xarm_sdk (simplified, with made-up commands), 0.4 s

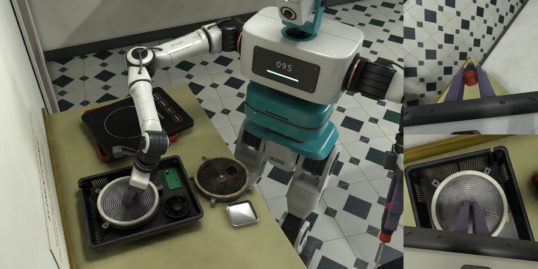R 577 -274 64, 20 -35 -92, -87 -50 0, 9. L 410 403 271, 45 14 -88, 85 25 47, 27. Base. Camera 1101 338 1035, -62 -40 -68, -55 84 0
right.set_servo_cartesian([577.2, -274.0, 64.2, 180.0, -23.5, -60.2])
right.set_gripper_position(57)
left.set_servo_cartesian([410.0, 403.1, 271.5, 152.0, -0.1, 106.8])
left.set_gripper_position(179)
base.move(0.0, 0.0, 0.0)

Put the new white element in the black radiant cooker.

right.set_servo_cartesian([577.6, -274.2, 62.3, 180.1, -23.6, -60.2])
right.set_gripper_position(170)
left.set_servo_cartesian([409.6, 403.1, 271.9, 151.9, -0.1, 106.8])
left.set_gripper_position(1)
base.move(-0.2, -0.1, 0.0)
